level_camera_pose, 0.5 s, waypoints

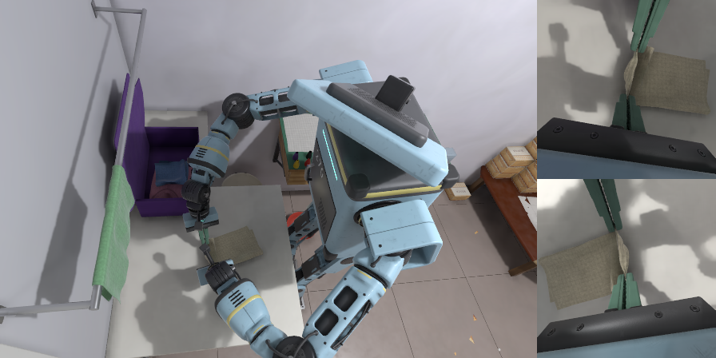R -82 1086 454, 15 89 -42, -94 0 -35, 2. L -46 1086 357, -16 89 42, 93 0 36, 2. Base. Camera 1139, 11 82 56, 99 -13 0
R479771363515589458406500465002 L489771339484589542593500536002 B500500500

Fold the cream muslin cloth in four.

R480771364516589458406500465000 L489771340484589542593500536000
